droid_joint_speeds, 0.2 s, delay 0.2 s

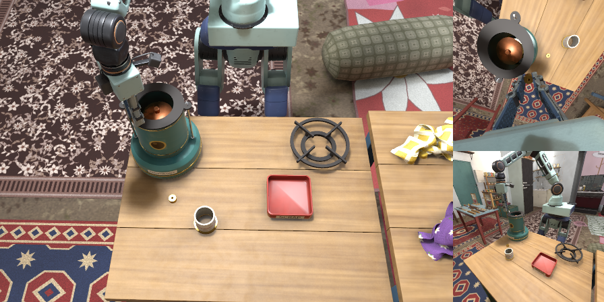R joints 66 30 45 98 -24 62 -140, 443 -263 304, -1 0 -100, 80 60 -1, 20. Torso joints 388. Base. Camera 1042 11 1134, -51 -4 -86, -4 100 -3

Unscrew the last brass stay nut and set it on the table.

[-0.66, 0.35, -0.38, -0.21, -0.08, -0.22, 1.28, 1.00, 0.000, 0.000, 0.000, 0.00]
